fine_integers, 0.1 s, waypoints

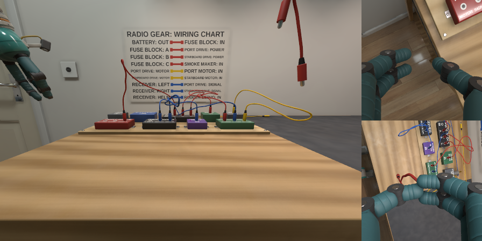R 425 -153 441, 30 29 -91, 95 -13 28, 0, tips 0 -7 129, 12 3 130, -12 3 131. L 540 389 126, 27 -20 -94, -48 -88 5, 26, tips 0 22 146, 12 -21 147, -12 -21 147. Base. Head 0 13. Camera 191 0 125, 98 0 -22, 0 -100 0
42484,-15307,44080,-22562,-20700,-6692,0,0,-705,12902,1151,287,13006,-1152,307,13083,54028,38855,12593,28897,-7190,4664,2647,0,2250,14597,1151,-2133,14652,-1152,-2082,14678,0,0,0,3,2190

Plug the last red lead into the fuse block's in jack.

42471,-15310,44115,-22566,-20703,-6688,0,0,-284,12625,1152,37,12841,-1151,-111,12854,54017,38909,12547,28887,-7266,4585,2617,0,2261,14594,1151,-2146,14647,-1152,-2079,14671,195,5995,0,-64,2169
